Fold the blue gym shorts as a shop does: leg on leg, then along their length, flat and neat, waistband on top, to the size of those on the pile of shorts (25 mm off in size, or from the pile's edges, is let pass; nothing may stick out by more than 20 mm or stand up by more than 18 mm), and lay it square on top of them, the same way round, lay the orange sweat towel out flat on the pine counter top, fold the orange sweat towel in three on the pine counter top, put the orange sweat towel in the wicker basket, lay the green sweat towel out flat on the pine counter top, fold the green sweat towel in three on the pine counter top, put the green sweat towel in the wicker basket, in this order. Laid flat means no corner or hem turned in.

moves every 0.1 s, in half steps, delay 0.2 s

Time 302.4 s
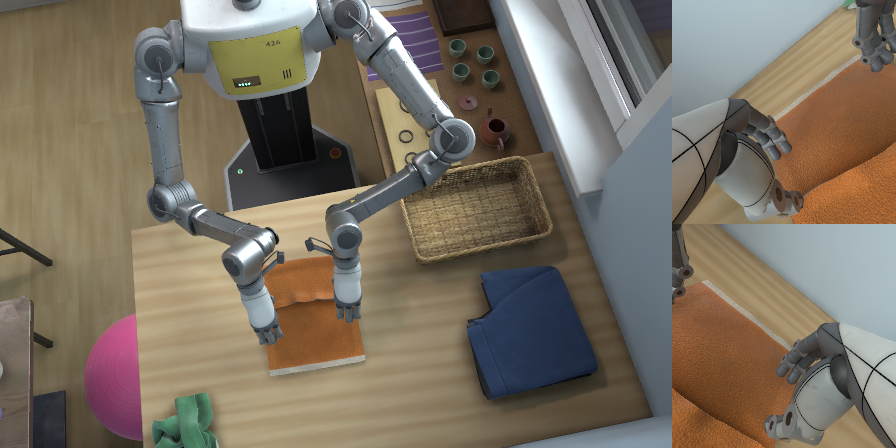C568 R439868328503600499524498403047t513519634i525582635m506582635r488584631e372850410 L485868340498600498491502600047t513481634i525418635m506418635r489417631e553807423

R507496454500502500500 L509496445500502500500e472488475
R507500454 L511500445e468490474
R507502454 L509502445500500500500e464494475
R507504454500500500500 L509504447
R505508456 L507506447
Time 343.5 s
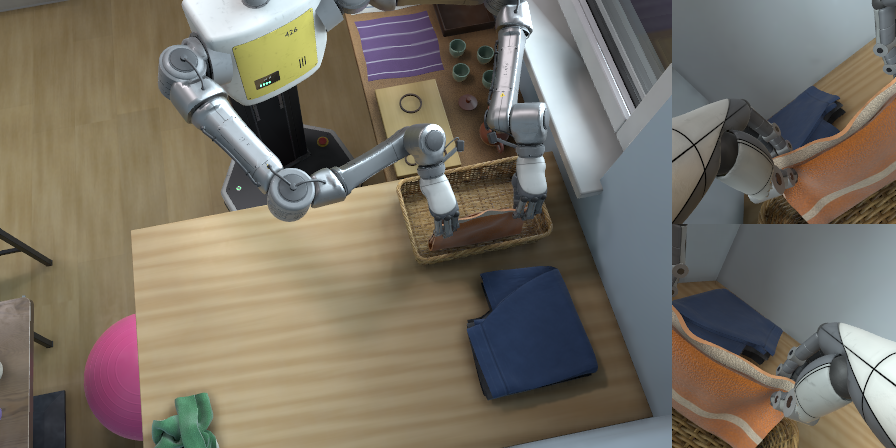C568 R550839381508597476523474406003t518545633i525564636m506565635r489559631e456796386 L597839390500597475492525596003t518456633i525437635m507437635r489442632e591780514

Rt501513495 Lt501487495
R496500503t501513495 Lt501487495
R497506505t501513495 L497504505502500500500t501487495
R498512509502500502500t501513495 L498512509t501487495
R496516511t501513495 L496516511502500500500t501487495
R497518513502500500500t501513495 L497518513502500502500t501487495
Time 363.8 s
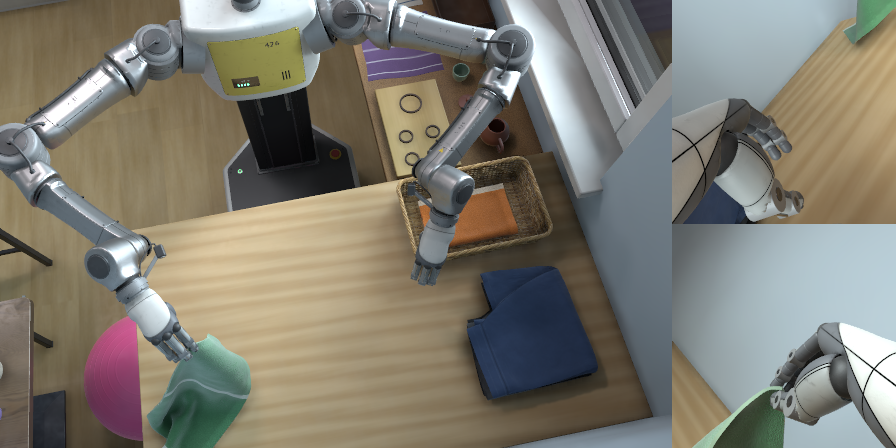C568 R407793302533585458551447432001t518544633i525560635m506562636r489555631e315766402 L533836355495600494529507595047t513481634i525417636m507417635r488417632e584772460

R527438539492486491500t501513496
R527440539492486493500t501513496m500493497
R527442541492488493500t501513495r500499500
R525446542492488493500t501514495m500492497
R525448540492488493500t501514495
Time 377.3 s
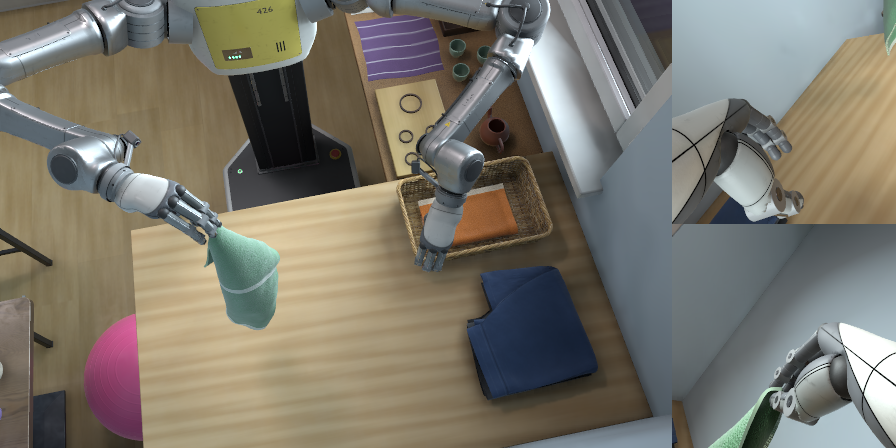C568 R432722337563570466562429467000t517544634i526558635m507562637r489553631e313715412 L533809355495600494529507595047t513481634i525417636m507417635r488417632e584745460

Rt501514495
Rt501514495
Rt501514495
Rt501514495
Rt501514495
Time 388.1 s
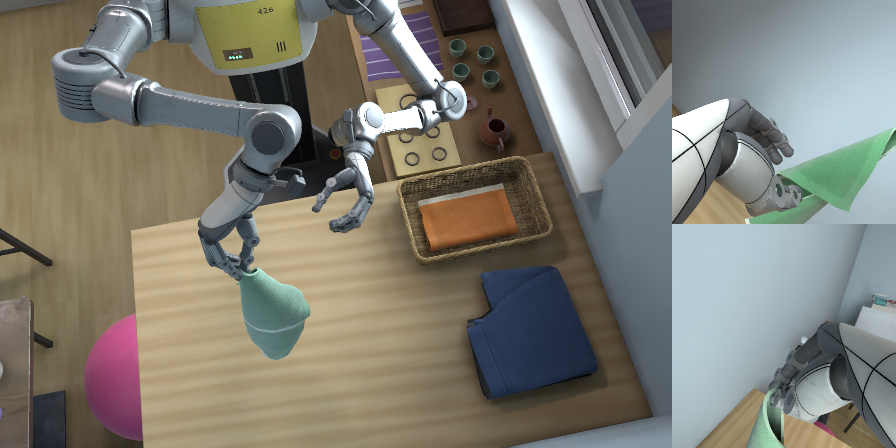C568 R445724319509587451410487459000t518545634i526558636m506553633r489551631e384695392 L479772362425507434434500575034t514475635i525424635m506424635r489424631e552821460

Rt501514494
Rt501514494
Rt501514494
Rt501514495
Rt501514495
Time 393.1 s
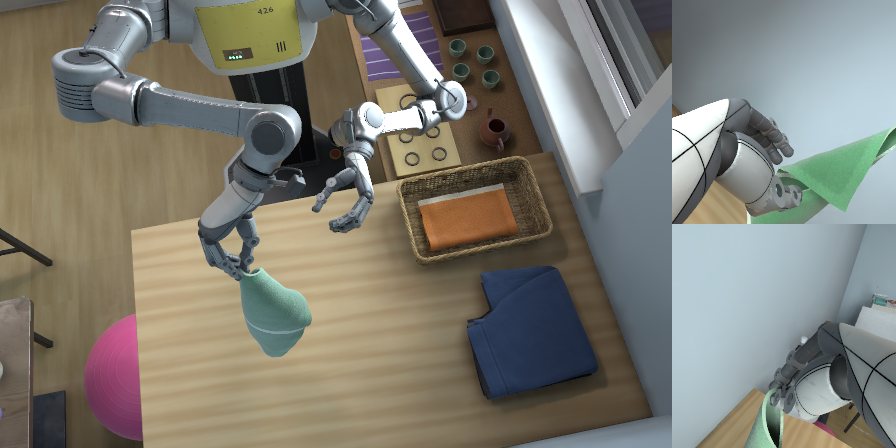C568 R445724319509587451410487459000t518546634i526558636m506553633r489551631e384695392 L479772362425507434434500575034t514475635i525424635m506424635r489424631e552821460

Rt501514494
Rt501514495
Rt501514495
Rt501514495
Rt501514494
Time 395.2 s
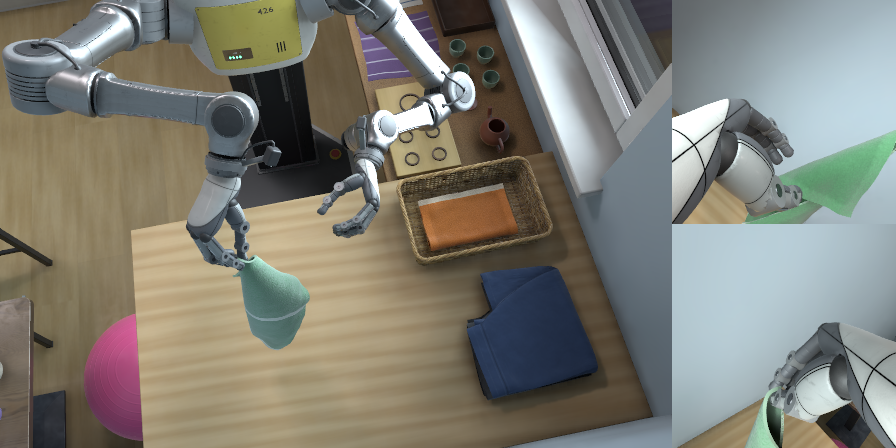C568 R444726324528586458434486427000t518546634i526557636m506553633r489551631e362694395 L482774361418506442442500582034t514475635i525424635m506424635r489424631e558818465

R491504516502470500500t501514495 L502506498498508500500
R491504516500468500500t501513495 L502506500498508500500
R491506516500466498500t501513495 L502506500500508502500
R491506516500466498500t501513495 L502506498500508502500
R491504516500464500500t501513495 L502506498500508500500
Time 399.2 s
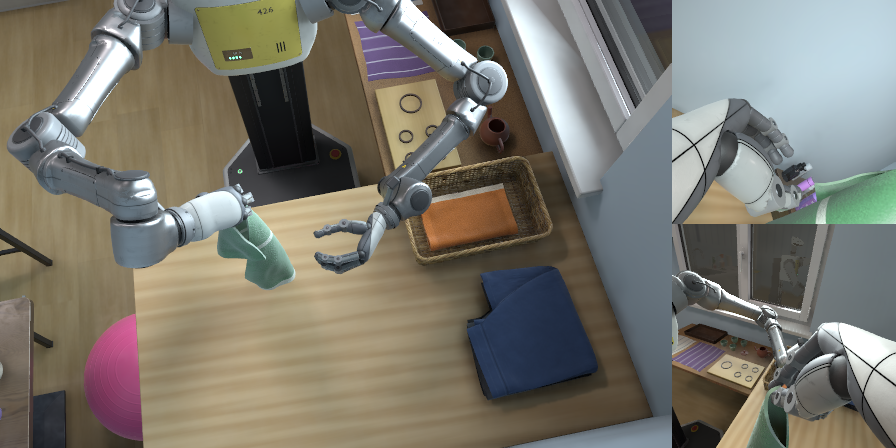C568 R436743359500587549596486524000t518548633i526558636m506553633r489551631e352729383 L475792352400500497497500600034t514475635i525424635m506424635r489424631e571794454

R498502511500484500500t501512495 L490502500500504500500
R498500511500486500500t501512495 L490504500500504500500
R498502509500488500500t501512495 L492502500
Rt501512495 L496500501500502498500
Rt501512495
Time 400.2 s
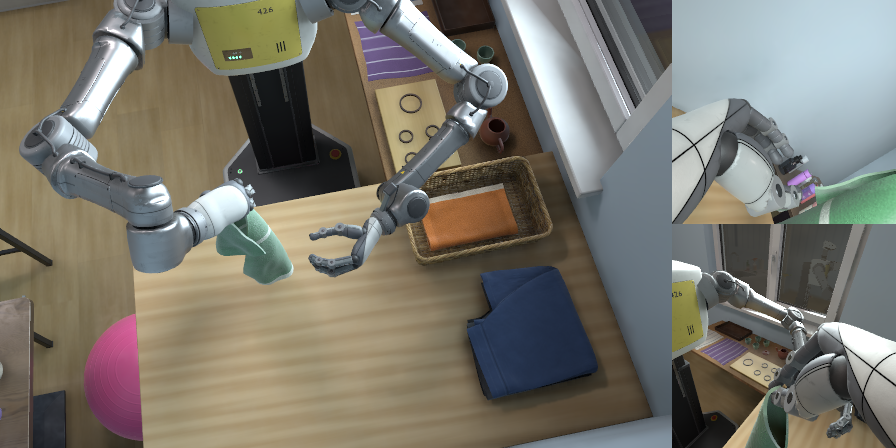C568 R435744362492587549591486539000t518548633i526558636m506553633r489551631e357729381 L472793352400501502502500600034t514475635i525424635m506424635r489424631e570791450

Rt501512495
Rt501512495
Rt501512495
Rt501512495
Rt501512495
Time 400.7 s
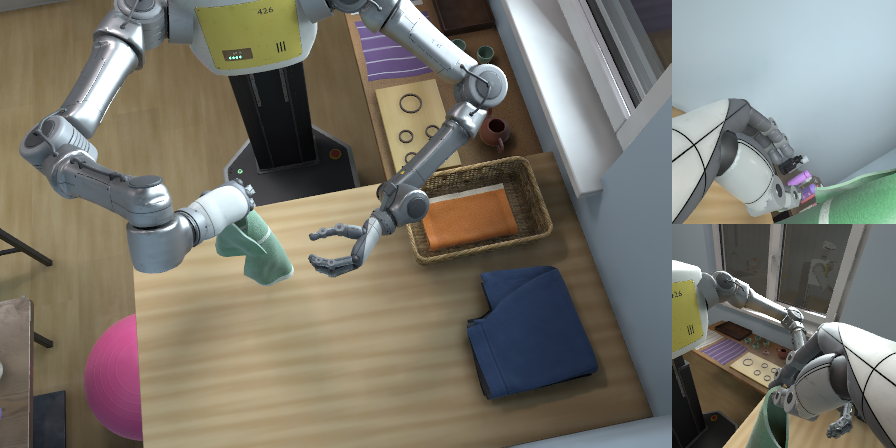C568 R435744362492587549591486539000t518548633i526558636m506553633r489551631e357729381 L472793352400501502502500600034t514475635i525424635m506424635r489424631e570791450

Rt501512495
Rt501512495
Rt501512495
Rt501512495
Rt501512495
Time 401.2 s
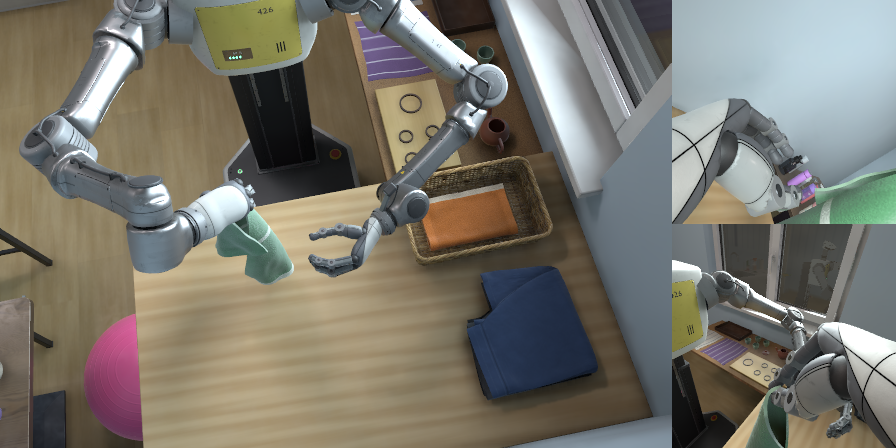C568 R435744362492587549591486539000t518548633i526558636m506553633r489551631e357729381 L472793352400501502502500600034t514475635i525424635m506424635r489424631e570791450

Rt501512495
Rt501512495
Rt501512495
Rt501512495
Rt501512495
Rt501512495
Rt501512495
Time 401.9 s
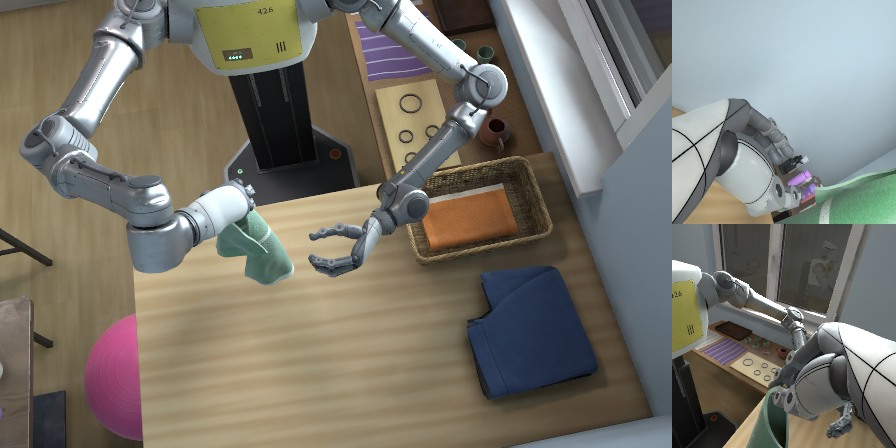C568 R435744362492587549591486539000t518548633i526558636m506553633r489551631e357729381 L472793352400501502502500600034t514475635i525424635m506424635r489424631e570791450

Rt501512495
Rt501512495
Rt501512495
Rt501512495
Rt501512495 L496498503t501496500i500503500m500502500r500503500
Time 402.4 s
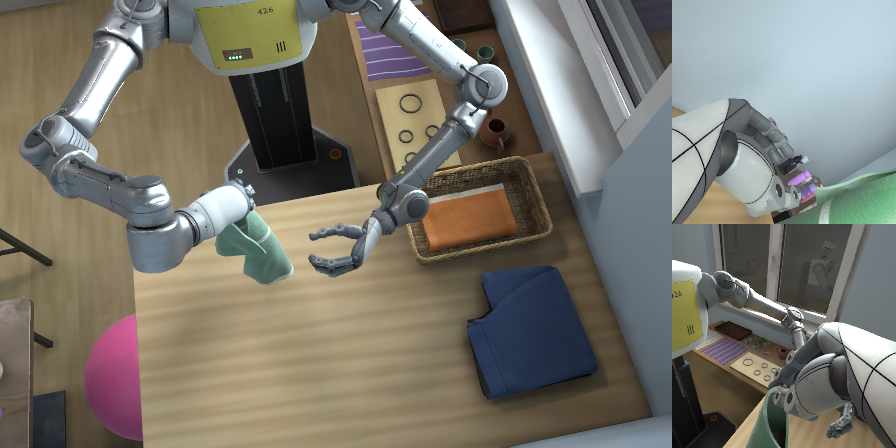C568 R435744362492587549591486539000t518548633i526558636m506553633r489551631e357729381 L472793352400501502502500600034t514475635i525424635m506424635r489424631e570791450

Rt501512495 L490498502t500497499i500501500m500500501r500504500
Rt501512495 L482498500500498500500t501491498i500504499m500502500
Rt501512495 L471496500t500498500i500502500m500502500
Rt501512495 L463496500500496500500t500498500m500501500
Rt501512495 L457496499498494500500t500494498i500504499m500502499
Rt501512495 L455496499t500501500i500499500m501500500
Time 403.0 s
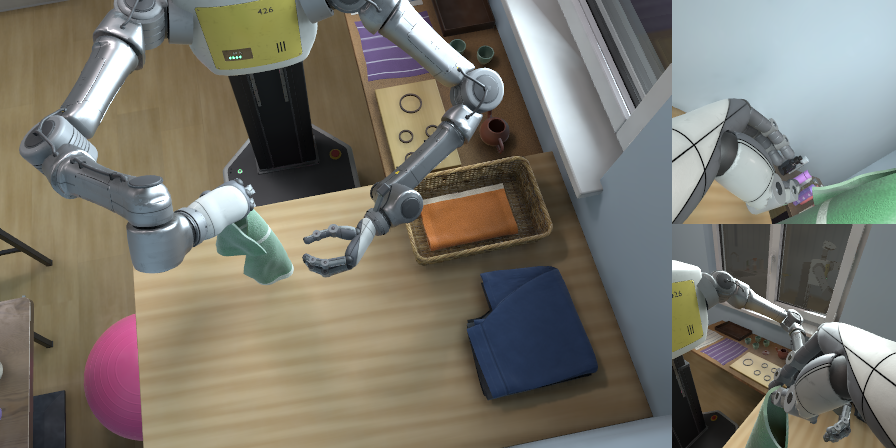C568 R435744362492587549591486539000t518548633i526558636m506553633r489551631e357729381 L467793351400501500500500600026t515469634i525428635m506427635r489428631e567795448

Rt501512495 L453496500500496500500i500499500m500502500
Rt501512495 L455496499500494500500i500498501
Rt501512495 L459498498
Rt501512495 L465498499500496500500
Rt501512495 L476498501
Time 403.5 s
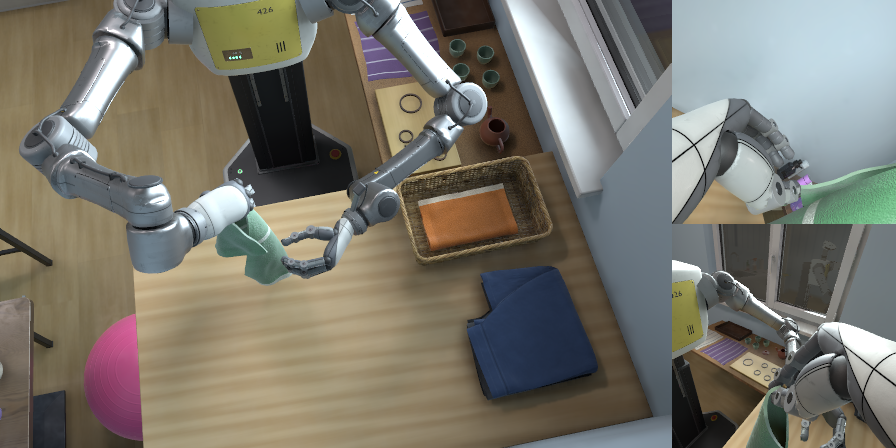C568 R435744362492587549591486539000t518548633i526558636m506553633r489551631e357729381 L455793350400500496496500600025t515470634i525428635m506429635r489428631e558805446

Rt501512495 L486498503
Rt501512495
Rt501512495
Rt501512495
Rt501512495 L498498502
Rt501512495
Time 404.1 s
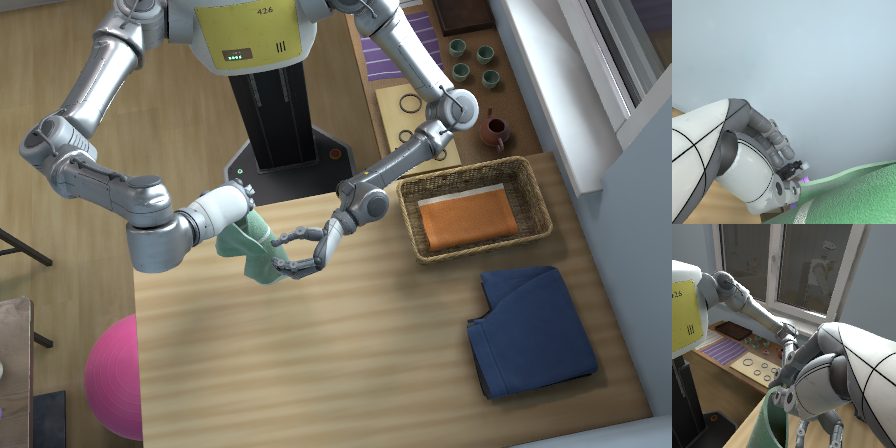C568 R435744362492587549591486539000t518548633i526558636m506553633r489551631e357729381 L452793350400500495495500600025t515470634i525428636m506429635r489428631e555807445

Rt501512495
Rt501512495
Rt501512495
Rt501512495 L496498503500502500500
Rt501512495 L492498502500504500500
Rt501512495 L485498499500508500500
Rt501512495 L479500498500510500500
Rt501512495 L477498497500512500500
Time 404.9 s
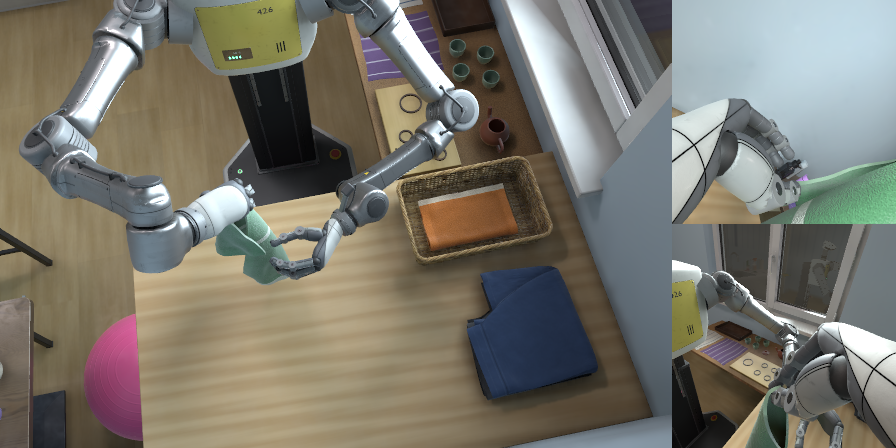C568 R435744362492587549591486539000t518548633i526558636m506553633r489551631e357729381 L450793350400500497497500600025t515470634i525428636m506429635r489428631e555806443

Rt501512495 L473500497500514500500
Rt501512495 L473498497500516500500
Rt501512495 L473498497500516500500
Rt501512495 L477498499500514498500
Rt501512495 L480498500500512498500
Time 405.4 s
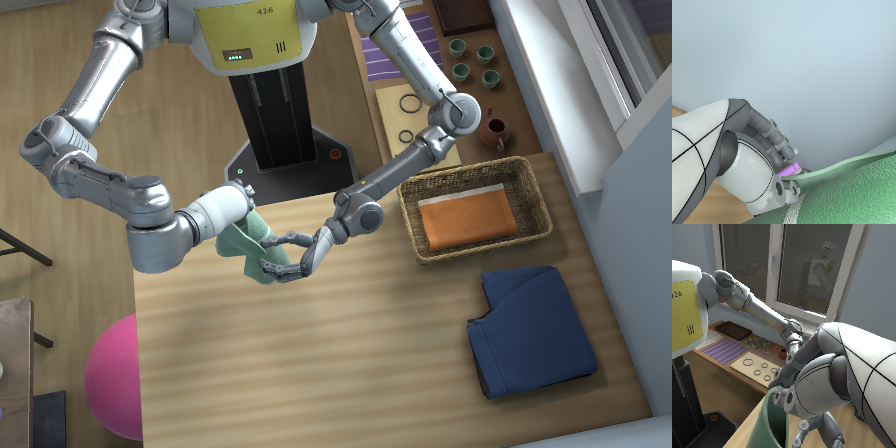C568 R435744361492587549591486539000t518548633i526558636m506553633r489551631e357729381 L444793349400500510510500600025t515470634i525428636m506429635r489428631e554797434

Rt501512495 L484498501500510498500e489480476
Rt501512495 L490498500500506500500e488490482
Rt501512495 L494498501
Rt501512495
Rt501512495
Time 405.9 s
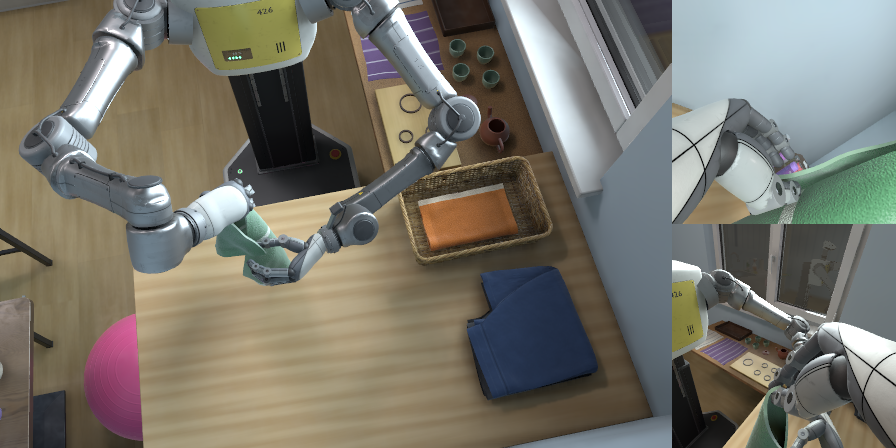C568 R435744361492587549591486539000t518548633i526558636m506553633r489551631e357729381 L440793348402500518518500598025t515470634i525428636m506429635r489428631e553792429

Rt501512495
Rt501512495
Rt501512495
Rt501512495
Rt501512495 L501498504
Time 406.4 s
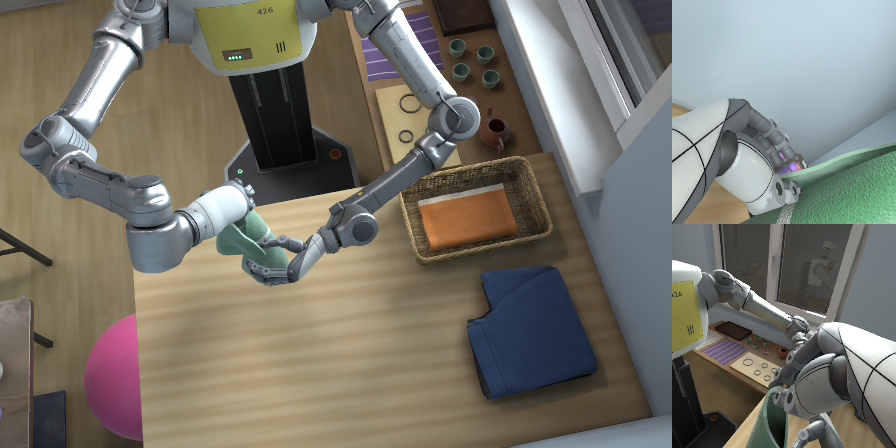C568 R435744361492587549591486539000t518548633i526558636m506553633r489551631e357729381 L440793348402500518518500598025t515470634i525428636m506429635r489428631e552792429

Rt501512495
Rt501512495
Rt501512495
Rt501512495
Rt501512495
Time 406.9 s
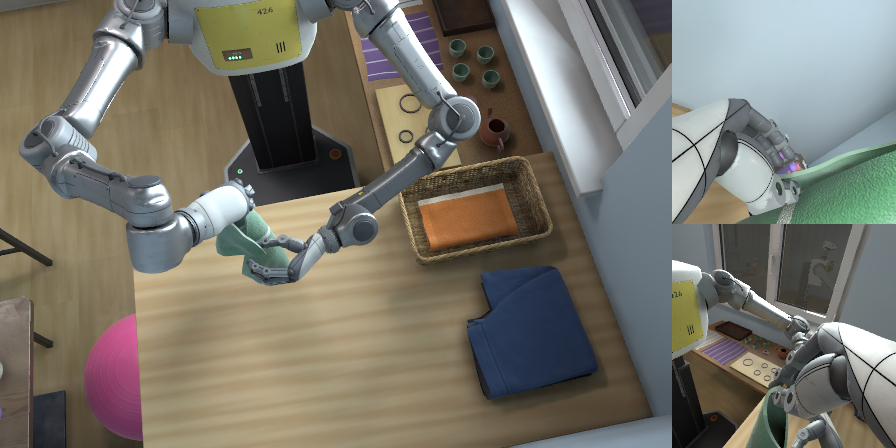C568 R435744362492587549591486539000t518548633i526558636m506553633r489551631e357729381 L440793348402500518518500598025t515470634i525428636m506429635r489428631e553792429

Rt501512495
Rt501512495
Rt501512495
Rt501512495
Rt501512495
Rt501512495
Rt501512495
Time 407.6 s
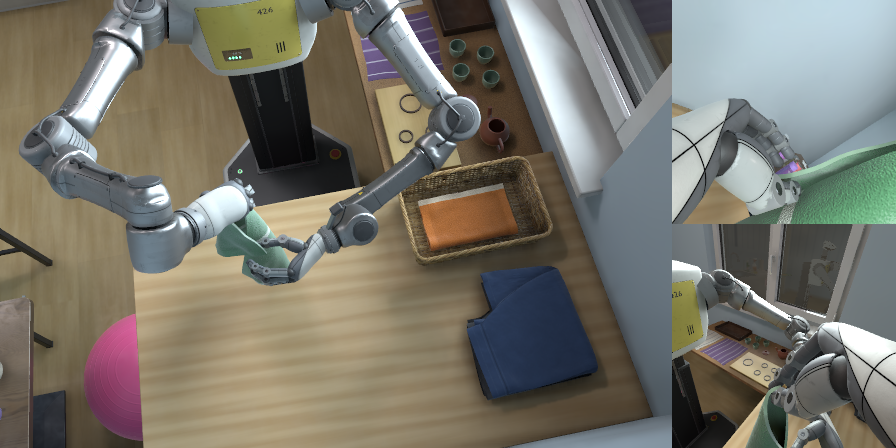C568 R435744361492587549591486539000t518548633i526558636m506553633r489551631e357729381 L440793348402500518518500598025t515470634i525428636m506429635r489428631e553792429

Rt501512495
Rt501512495
Rt501512495
Rt501512495
Rt501512495
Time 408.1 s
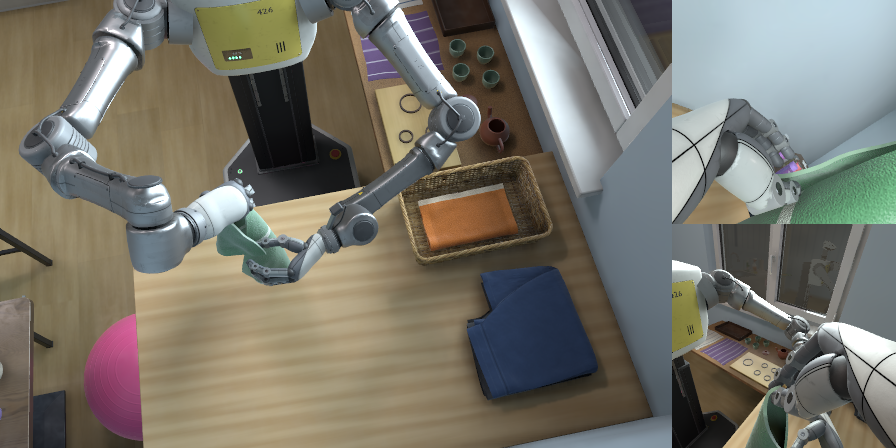C568 R435744361492587549591486539000t518548633i526558636m506553633r489551631e357729381 L440793348402500518518500598025t515470634i525428636m506429635r489428631e553792429

Rt501512495
Rt501512495
Rt501512495
Rt501512495
Rt501512495
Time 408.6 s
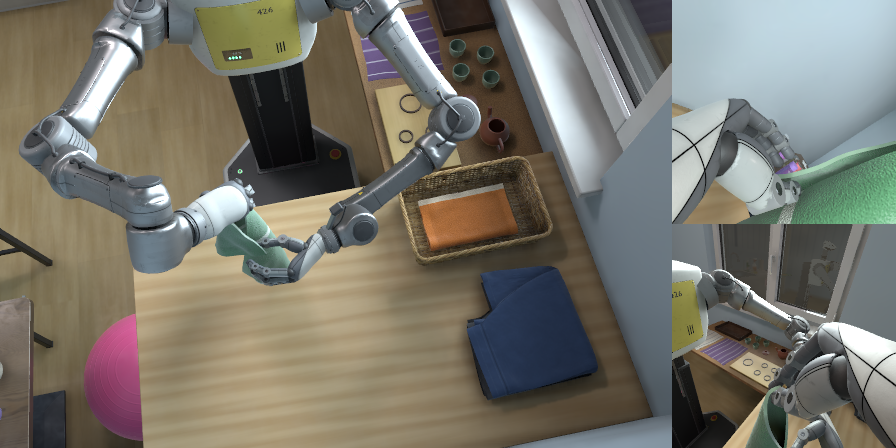C568 R435744361492587549591486539000t518548633i526558636m506553633r489551631e357729381 L440793348402500518518500598025t515470634i525428636m506429635r489428631e553792429

Rt501512495
Rt501512495
Rt501512495 Lt500498500i500503500m500502500r500503500
Rt501512495 L501498506t500497500i500502500m500501500r500506500
Rt501512495 Lt500500501i500501500r500501500
Rt501512495 L500498508t500498500i500503500m500503500r500502500
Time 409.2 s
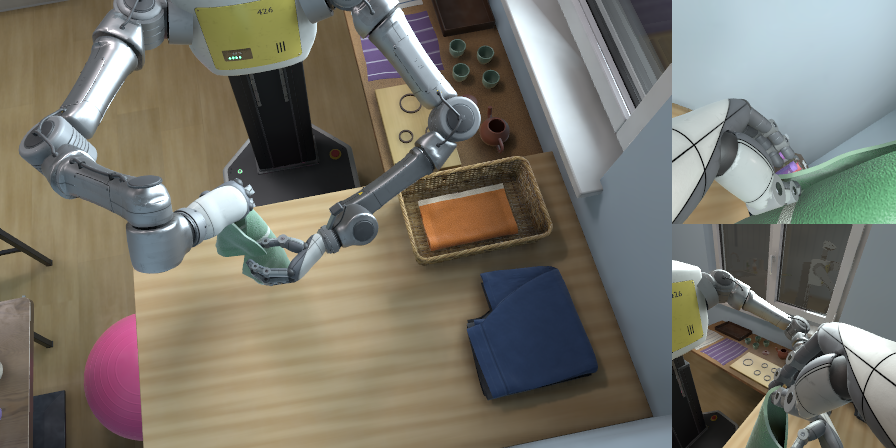C568 R435744361492587549591486539000t518548633i526558636m506553633r489551631e357729381 L440793348402500518518500598023t515469634i525429636m506430635r489429631e553792429

Rt501512495 L500498508t501496500i500505500m500505500r500504500
Rt501512495 L500500508t501495500i500505500
Rt501512495 Lt501496500i500506500m500505500r500505500
Rt501512495 L500498508t501496500m500504500r500503500
Rt501512495 Lt501496500i500506500m500505500r500505500
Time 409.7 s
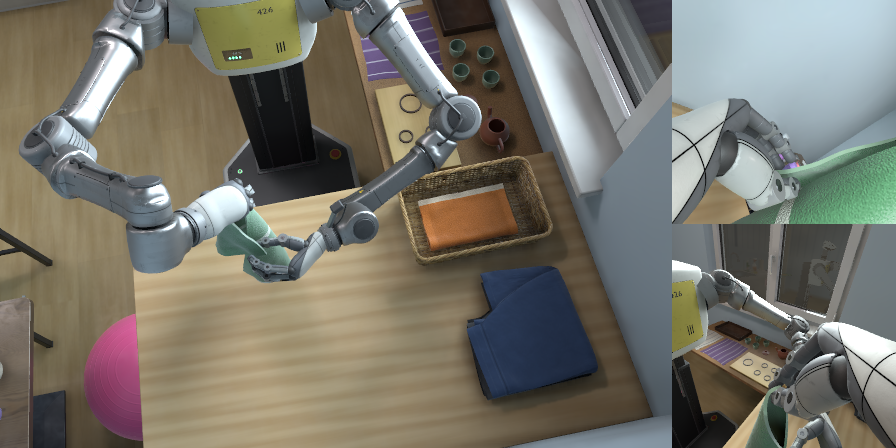C568 R435744362492587549591486539000t518548633i526558636m506553633r489551631e357729381 L440793350402500518518500598014t516465634i525435636m506434635r489435631e553793430

Rt501512495 L502498508t501496500i500506500m500505500r500505500
Rt501512495 L502498508t501496500i500506500m500505500r500506500
Rt501512495 Lt501496500i500506499m500505500r500506500
Rt501512495 Lt501496500i500507499m500505500r500506500
Rt501512495 Lt501495500m500505500r500506500
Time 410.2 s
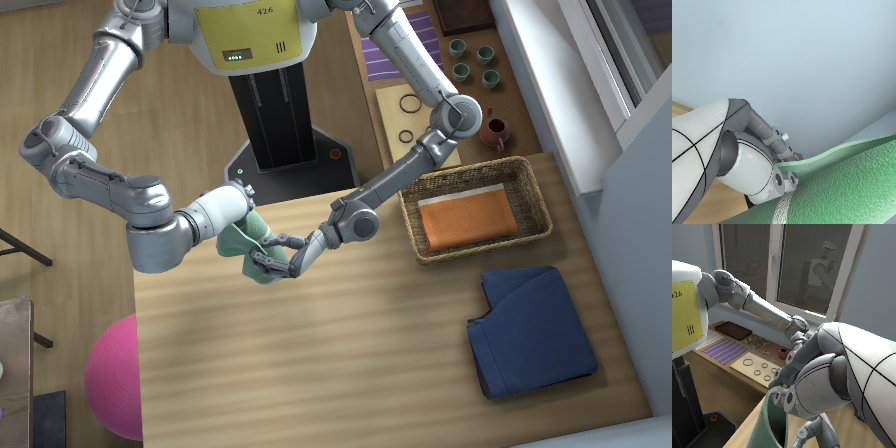C568 R435744362492587549591486539000t518548633i526558636m506553633r489551631e357729381 L440793351402500518518500598001t517460634i525442636m506442635r489442632e554793431

Rt501512495 Lt501494500m500506500
Rt501512495 Lt501492498m500503499
Rt501512495 Lt502485495i497509497m500506497
Rt501512495 Lt503478492i496512495m499508495
Rt501512495 Lt503478492i496512495m499508496
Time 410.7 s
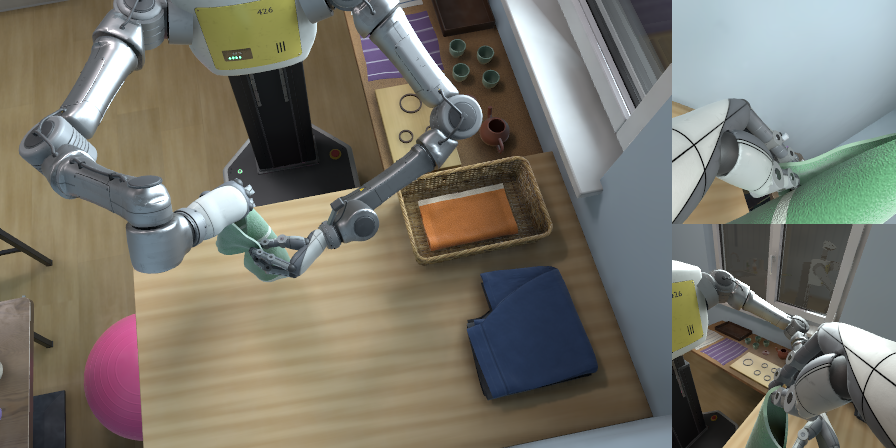C568 R435744361492587549591486539000t518548633i526558636m506553633r489551631e357729381 L440793351402500518518500598000t517460636i526445636m507445637r489449632e554793431

Rt501512495 Lt503478492i497512495
Rt501512495 Lt503479492
Rt501512495 Lt503479492
Rt501512495 Lt503479492
Rt501512495 Lt502479493
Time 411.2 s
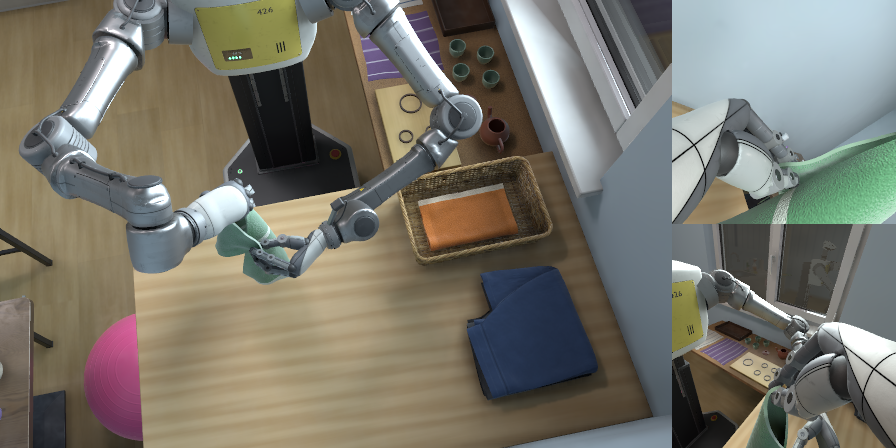C568 R435744361492587549591486539000t518548633i526558636m506553633r489551631e357729381 L440793351402500518518500598000t517459635i525445636m506445636r489449632e554793431

Rt501512495 Lt502479493
Rt501512495 Lt503479493
Rt501512495 Lt502479492
Rt501512495 Lt502479492
Rt501512495 Lt502479492
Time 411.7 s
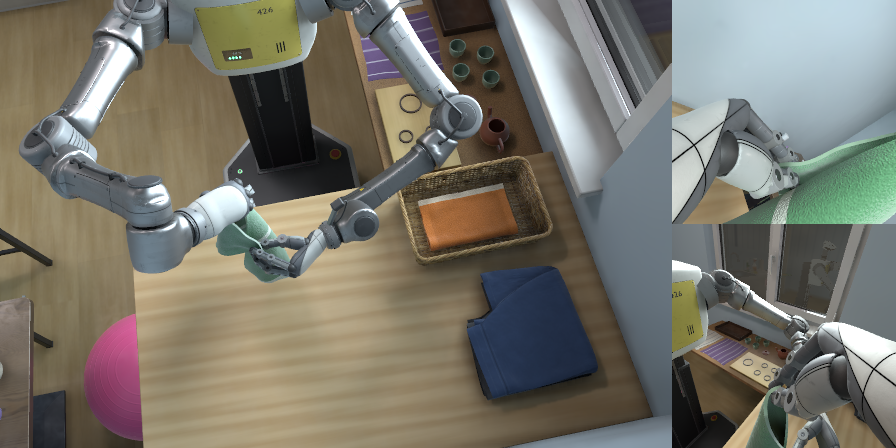C568 R435744361492587549591486539000t518548633i526558636m506553633r489551631e357729381 L440793351402500518518500598000t517459635i526446636m506445636r489449632e554793431

Rt501512495 Lt502479492
Rt501512495 Lt502479493
Rt501512495 Lt502479493
Rt501512495 Lt502479493
Rt501512495 Lt502479492
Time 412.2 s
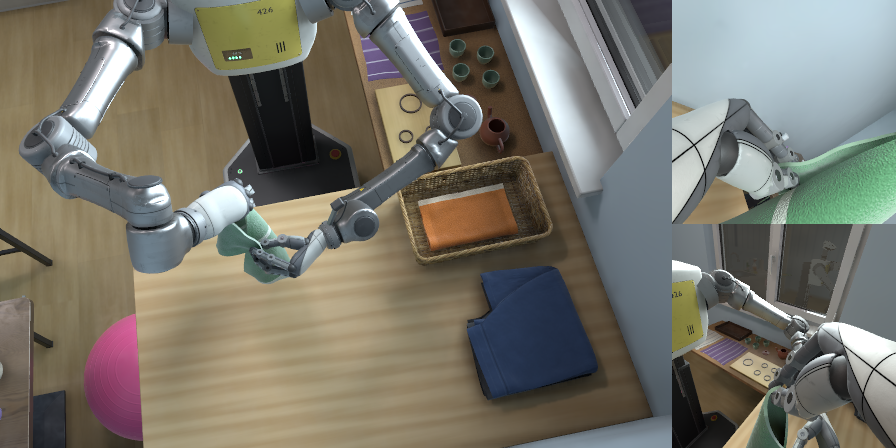C568 R435744361492587549591486539000t518548633i526558636m506553633r489551631e357729381 L440793351402500518518500598000t517459635i526446636m506445636r489449632e554793431

Rt501512495 Lt502479492
Rt501512495 Lt502479492
Rt501512495 Lt502479492
Rt501512495 Lt502479492
Rt501512495 Lt502479493
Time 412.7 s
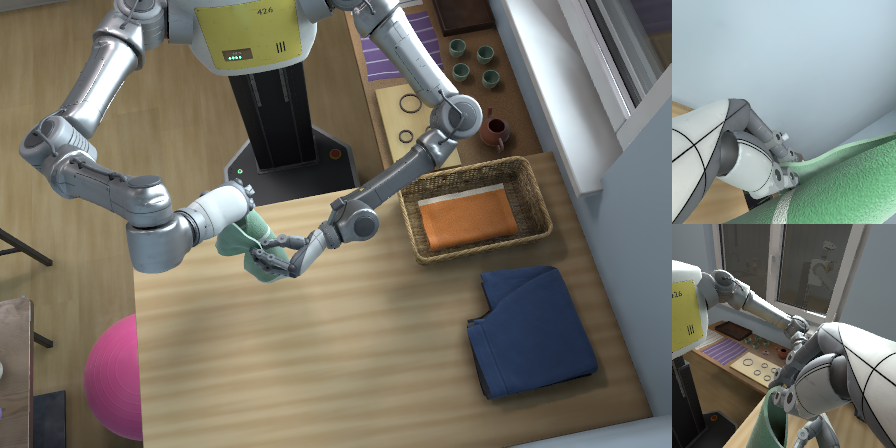C568 R435744361492587549591486539000t518548633i526558636m506553633r489551631e357729381 L440793351402500518518500598000t517459635i526446636m506445636r489449632e554793431

Rt501512495 Lt502479493
R498496502498500500500t501512495 L500496502500500498500t502479493
R498494500498504500500t501512495 L504494499497498496500t502479492
R498494498498508498500t501512495 L510490498497496495500t502479492
R497492496497510496500t501512495 L512488500496496493500t502479492
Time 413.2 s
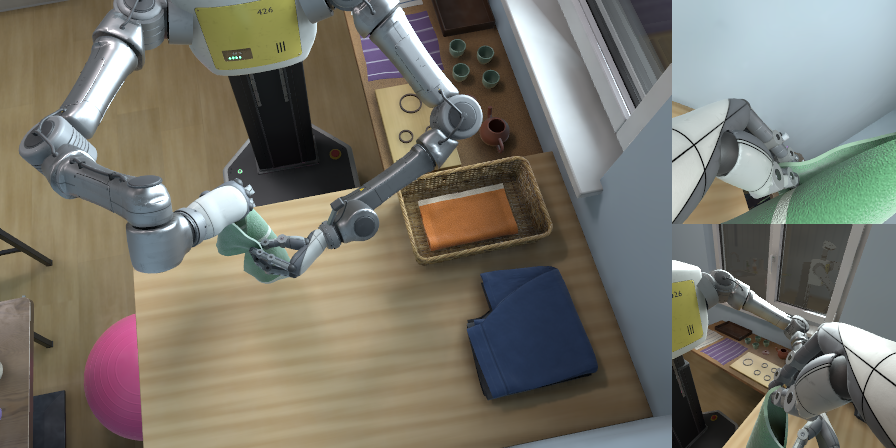C568 R435744361492587548591487539000t518548633i526558636m506553633r489551631e357729381 L441793351402501518518500598000t517459636i526445636m506445636r489449632e554792431

R495492495497510496500t501512495 L512486500496496493500t502479492
R494492493497512496500t501512495 L514486497496496493500t502479492
R494490493497514496500t501512495 L516484497496496491500t502479492
R496490491495514495500t501512495 L518482496494494491500t502479493
R496490491495516495500t501512495 L518482496494494491500t502479493
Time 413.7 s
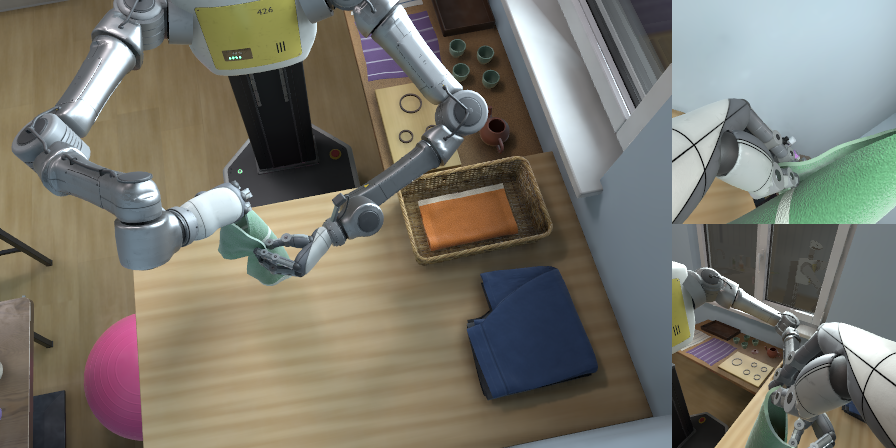C568 R435742359498588547594485531000t518548633i526558636m506553633r489551631e354729382 L444791349401507515515502599000t517459635i526446636m506445636r489449632e557789431

R494490491495516497500t501512495 L520480496494494489500t502479493
R494490491495516495500t501512495 L520478496493494487500t502479492
R496492489495518495500t501512495 L520478496493494487500t502479492
R495490487495520495500t501512495e478494511 L520478496493492487500t502479492
R496490489495520495500t501512495 L522476496493492487500t502479492
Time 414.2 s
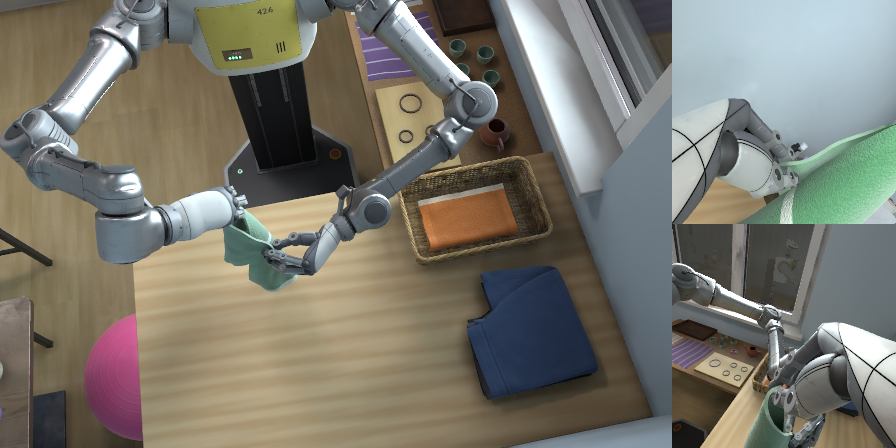C568 R434740356508590543597483518000t518548633i526558636m506553633r489551631e348728384 L449786347402517508510506599000t517459635i526445636m506445637r489449632e561782432

R496488489495520495500t501513495 L522476496493492487500t502479493
R496490489494520493500t501513495 L522474496493492487500t502479493
R495490487494522493500t501513495 L523474493493492485500t502479493
R495490487494522493500t501513495 L523474493493492485500t502479492
R495490487494522493500t501513495 L522472496493492485500t502479492
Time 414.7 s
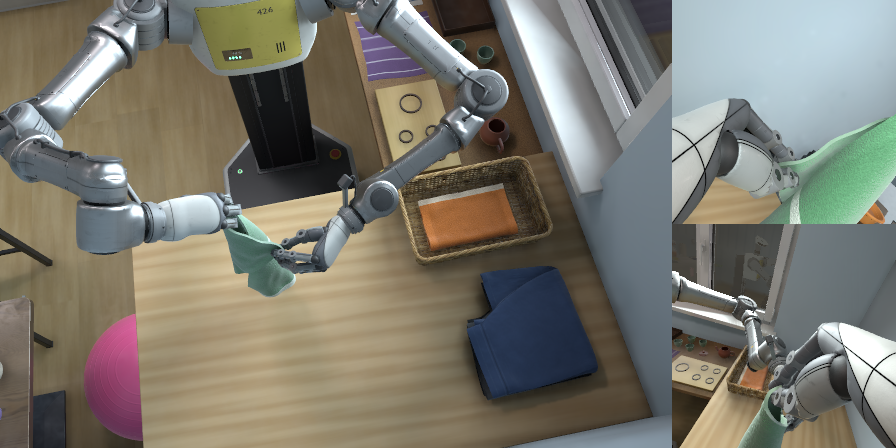C568 R433738351521591535598478499000t518547633i526558636m506553633r489551631e339727388 L456780345405530499503512599000t517459635i526445636m506445637r489449632e567771433

R497490486492522493500t501513495 L523470495493490485500t502479493
R497492486493524495500t501513495 L523470493493490485500t502479493
R497492486495524495500t501513495 L523470493492492483500t502479493
R499492486494524493500t501513495e479492515 L523470493490492484500t502480493
R499492484492524493500t501513495 L521468494490490484500t502480493
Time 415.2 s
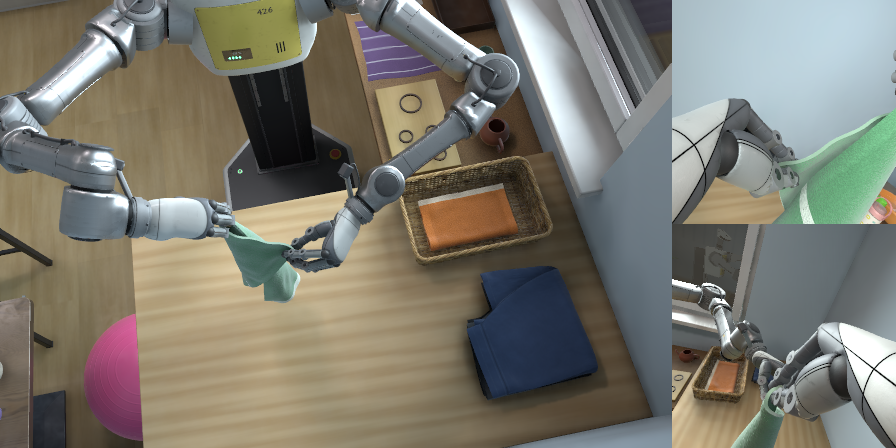C568 R433736346531591526595473482000t518547633i526559636m506553633r489551631e333726392 L461774342410542490497518598000t517458635i526445636m506445637r489449632e569762434

R499490486492524493500t501513495 L522468496492490483500t502480493
R499490486494524493500t501513495 L522468496492490483500t502480493
R499492486492524493500t501513495 L523468493492490483500t502480493
R501494485492526493500t501513495 L521468494492492483500t502480493
R501494485492526493500t501513495 L521466494490492484500t502480493e501450504
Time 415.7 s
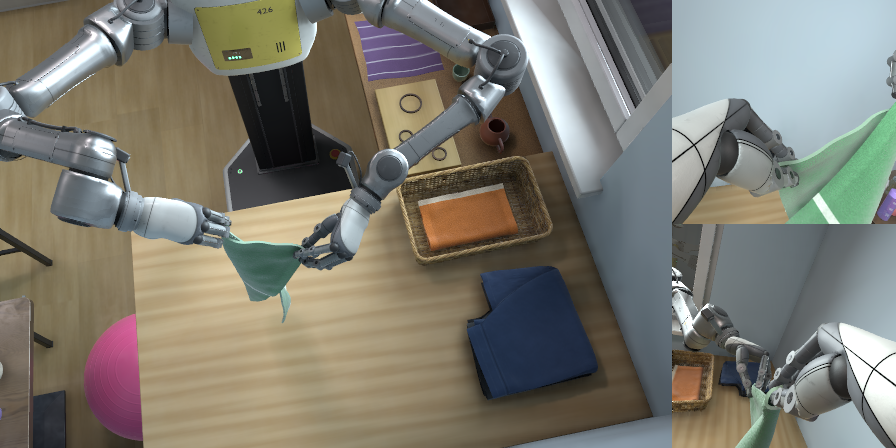C568 R433734341541590513587466464000t518547633i526559636m506553633r489551631e327724396 L468767339418554478492526596000t517458636i526445636m506445637r489449632e571750435

R501494485492524493500t501513495 L519466494490490484500t502480493
R501494485492524493500t501513495e492484512 L521466494492490483500t502480493
R501494485494524493500t501513495 L521466494492490483500t502480493
R501494485494524493500t501513495 L519468494493490485500t502480493
R503494485492524493500t501513495 L517468494493490485500t502480493
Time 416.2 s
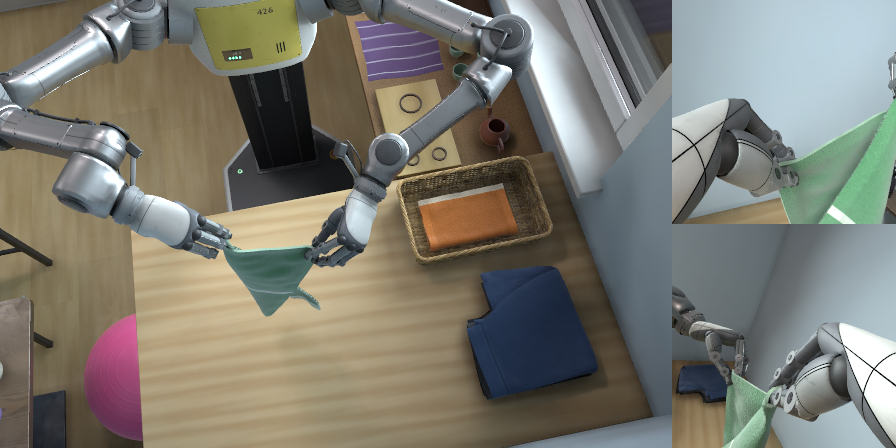C568 R434733335548588496573458446000t518547633i526559636m506553633r489551631e322719401 L475758336431564467488536593000t517458635i526445636m506445637r489449632e572735437

R505496487492524493500t501513495 L517468494492492483500t502480493
R503498487494522493500t501513495 L517468494492492483500t502480493
R503496487494522493500t501513495 L515468495491492486500t502480493
R503496487493522495500t501513495 L515470495491490486500t502480493
R505498487493522495500t501513495 L515470495493490485500t502480493
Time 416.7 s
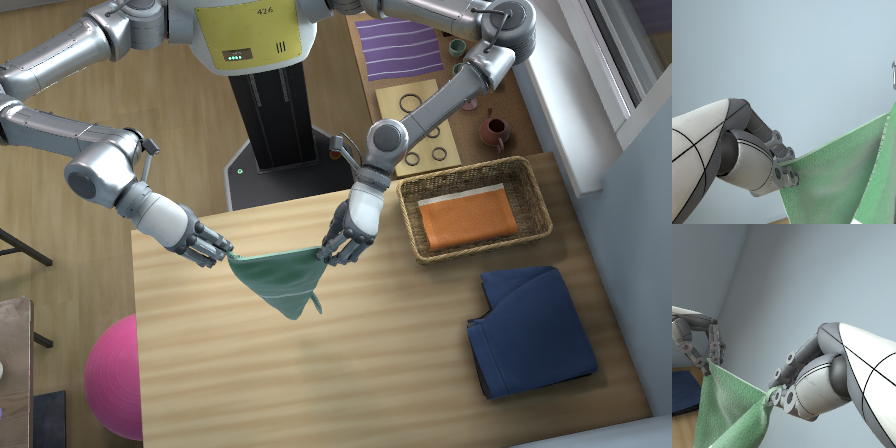C568 R435732330550585483559452435000t518547633i526559636m506553633r489551631e321719402 L480751334442570458487543589000t517458635i526445636m506445637r489449632e571727438

R506498489494520493500t501513495 L515470495493492485500t502480493
R506498489494520493500t501513495 L513470495493492487500t502480493
R506496489493520495500t501513495 L513470495493492487500t502480493e489474498
R506498489495520495500t501513495 L511472496493492487500t502480493
R504498489495518495500t501513495 L512474498493492487500t502480493
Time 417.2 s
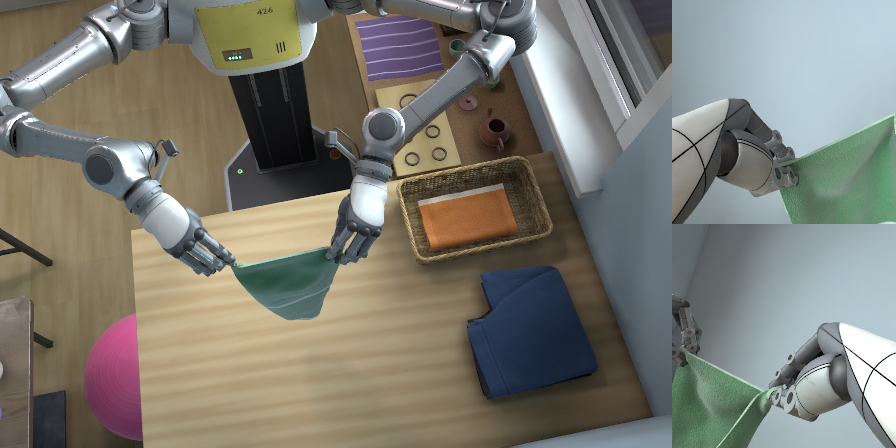C568 R436731325549581467542445427000t518547633i526559636m506553633r489551631e323726398 L485743331456573448486552584000t517458635i526445636m506445637r489449632e569719439

R506498491495516495500t501513495 L510474498494494489500t502480493
R506500491495516497500t501513495 L510474498496494489500t502480493
R506498491495516497500t501513495 L509476496496494491500t502480493
R505498493495514497500t501513495 L507478496494494491500t502480493
R505498493497514496500t501513495e519508486 L508480498494494491500t502480493
